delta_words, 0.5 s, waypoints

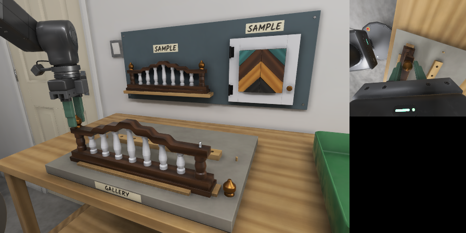R -289 174 574, 0 100 0, 9 0 100, 33. Camera 327, -1 30 96, 100 5 0

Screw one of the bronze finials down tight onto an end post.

R near 1 ccw 64 close 19
